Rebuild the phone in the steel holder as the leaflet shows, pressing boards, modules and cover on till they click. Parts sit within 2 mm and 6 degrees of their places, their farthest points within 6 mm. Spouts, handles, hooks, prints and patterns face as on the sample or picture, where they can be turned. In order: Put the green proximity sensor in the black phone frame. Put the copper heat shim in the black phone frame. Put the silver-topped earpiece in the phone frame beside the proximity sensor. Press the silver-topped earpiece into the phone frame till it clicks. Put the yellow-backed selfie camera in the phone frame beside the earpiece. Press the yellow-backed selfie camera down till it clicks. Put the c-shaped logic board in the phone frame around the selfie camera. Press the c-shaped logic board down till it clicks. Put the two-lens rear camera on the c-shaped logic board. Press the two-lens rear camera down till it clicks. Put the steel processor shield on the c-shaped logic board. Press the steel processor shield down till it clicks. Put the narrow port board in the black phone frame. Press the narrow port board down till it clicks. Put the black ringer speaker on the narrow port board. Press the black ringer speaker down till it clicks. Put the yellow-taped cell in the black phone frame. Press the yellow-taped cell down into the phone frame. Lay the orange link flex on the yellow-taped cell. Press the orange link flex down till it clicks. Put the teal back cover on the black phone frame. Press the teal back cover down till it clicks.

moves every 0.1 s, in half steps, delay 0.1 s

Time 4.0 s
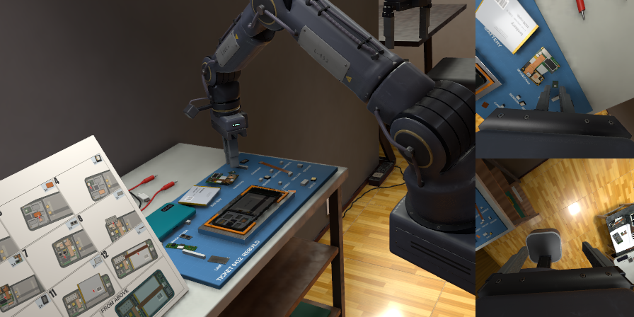C523 R591577579500600500583500556110e653501534 L480634552500600500462500593017e513532494

hold
hold
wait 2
L501496497
hold
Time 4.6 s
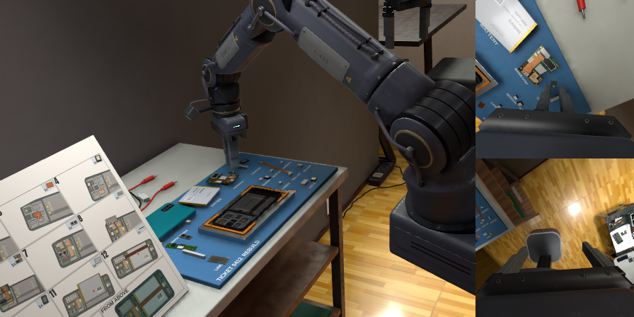C523 R591577579500600500583500556110e653501534 L480633552500600500462500593017e513532494

hold
R503498498
hold
hold
hold
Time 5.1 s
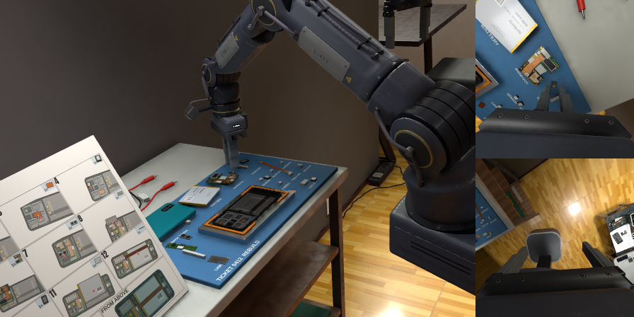C523 R591577579500600500583500556110e654501534 L480633552500600500462500593017e513532494

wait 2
L502504496498500501500
L501512495498502501500
L501518495
L501518497
L501512497
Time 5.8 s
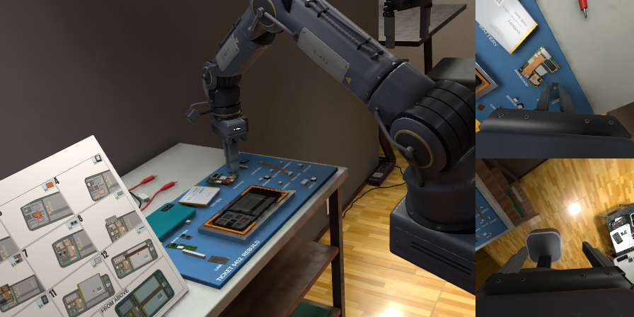C523 R591577579500600500583500556110e654501534 L480636551500600500463500593017e512533495

L501508497
R501498497
L502502499
hold
hold
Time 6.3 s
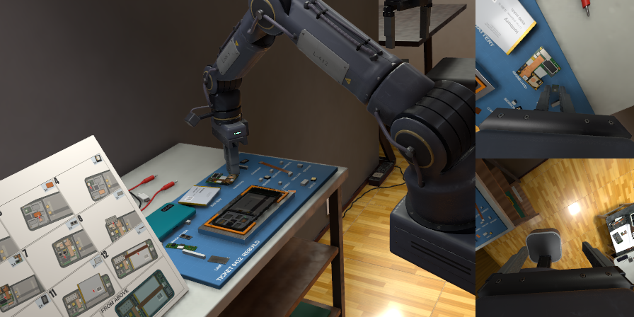C523 R591577578500600500583500556110e654501534 L480637551500600500463500593017e512534495

L502502499500500500497
hold
hold
L502502499500500500496
hold
L502502499500500500497
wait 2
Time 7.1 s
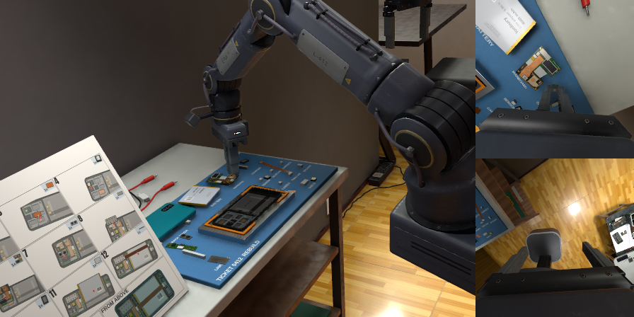C523 R591577578500600500583500556110e653501534 L480637551500600500463500593013e512534495

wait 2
L501492497
L501478495500502500500
L501464486500514500500
L500458472500530500500
L495470449500554500500
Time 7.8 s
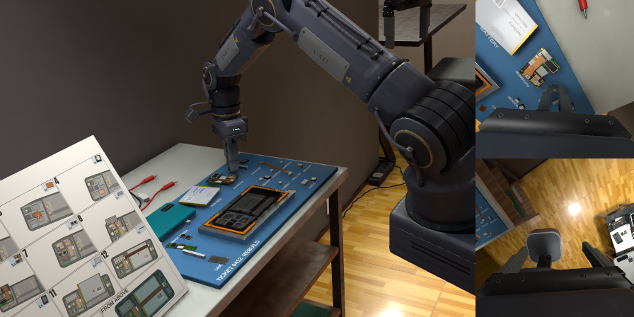C523 R591577579500600500583500556110e654501534 L480633549500600500469500595013e512530491

L494486429500574500500
L492496418500588500500
L493498415500592500500e474480427
L495498414500594500500
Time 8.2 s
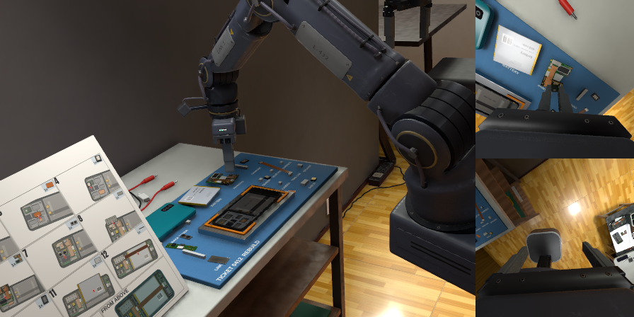C523 R591577578500600500583500556110e654501534 L479630535500600500522500597013e508524478

L495498414500594500500
L493498415497592499500
L493498415497592499500
L495498414500592500500
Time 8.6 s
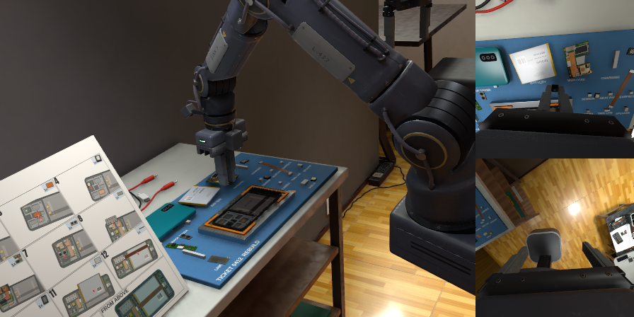C523 R591577578500600500583500556110e653501534 L477630518500600500578500563013e506521463

L494498413500594500500
L493498415500592500500
L494498417499592498500
L495498419497590499500
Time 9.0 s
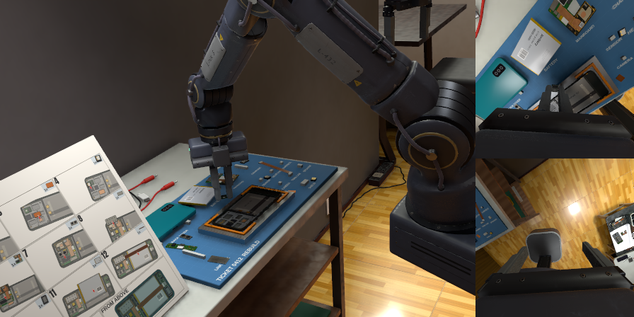C523 R591577578500600500583500556110e653501534 L476630500500600500600500501013e506518449

L495500426498582501500
L497502441500564500500
L499504463500540500500
L500502481500522500500
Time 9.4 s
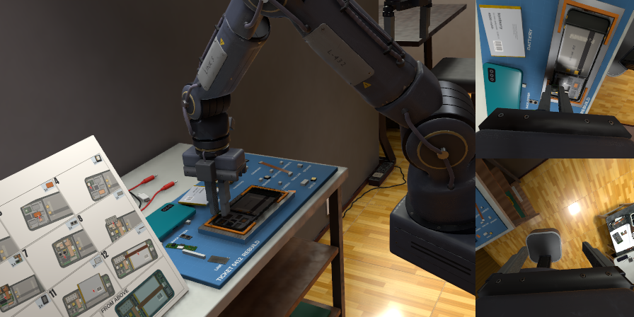C523 R591577578500600500583500556110e653501534 L474630486500600500587500451013e508517441

hold
hold
hold
hold
hold
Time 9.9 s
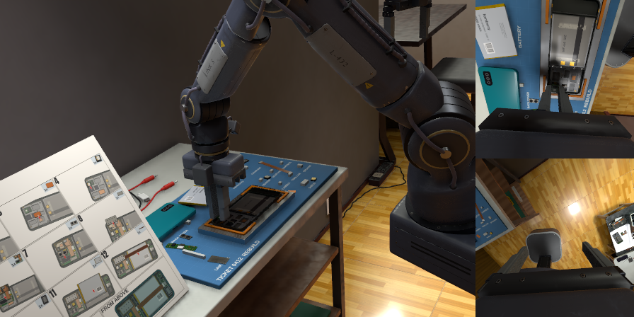C523 R591577578500600500583500556110e653501534 L474631485500600500584500446013e508517440

hold
L503504501
L504508500
L504508500
L502504499
hold
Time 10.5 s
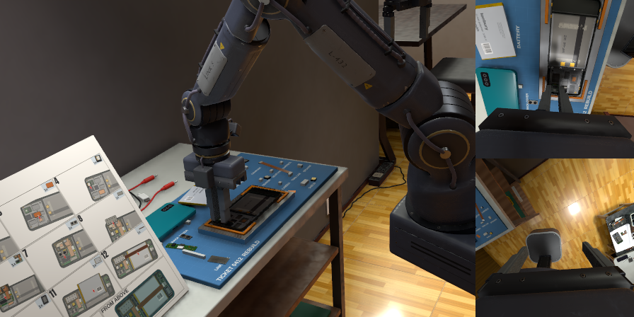C523 R591577578500600500583500556110e653501534 L475632485500600500584500446013e507518441

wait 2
L502498499500500500503
hold
L502496499
L502492499
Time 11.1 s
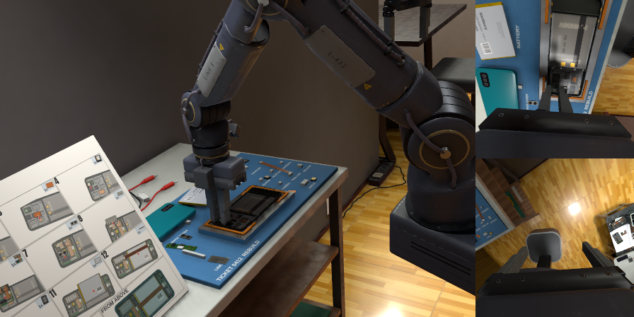C523 R591577578500600500583500556110e653501534 L474632485500600499584500446016e507518441

L502490499
hold
hold
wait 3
L512496509500496500508
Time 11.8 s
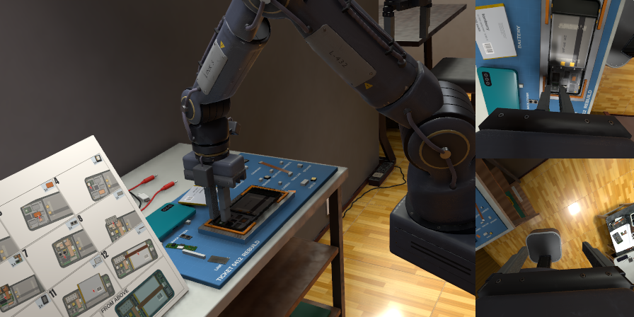C523 R591577578500600500583500556110e653501534 L474631485500600499584500446016e508517440

L526492519500494500500e502498503
L547492539500490500500
L566496556500486500500
L576498568501482502500
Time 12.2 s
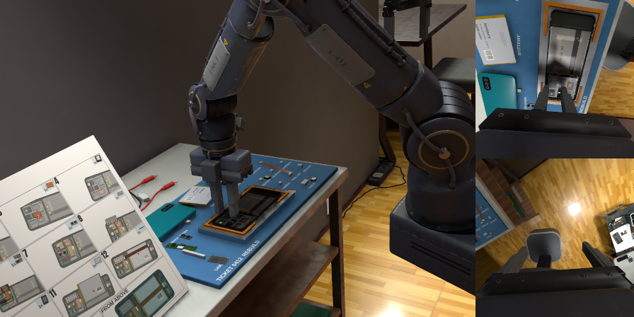C523 R591577578500600500583500556110e653501534 L481630491500600499587500451024e508516444

L582500570501480502500
L583500571502480499500
L579498569502482499500
L578500567500482500500
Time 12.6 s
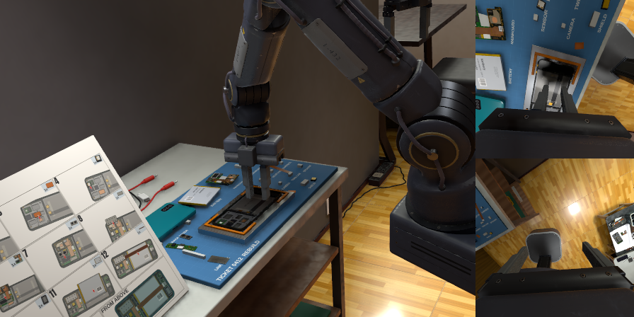C523 R591577578500600500583500556110e653501534 L498630506500600500593500463024e510515454

L572506561500482500500
L554510547500486500500
L536512529502492499500
L516510511
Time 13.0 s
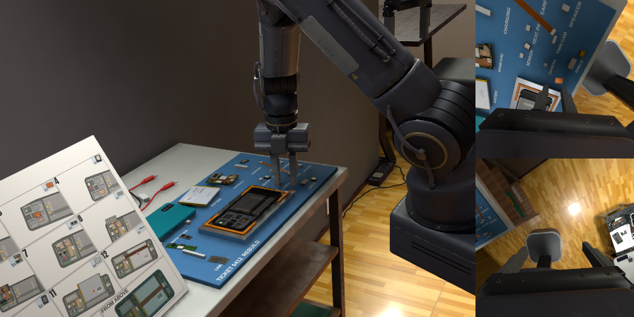C523 R591577579500600500583500556110e653501534 L511632517499600499596500473024e511516464

L505504501
hold
L502498499
hold
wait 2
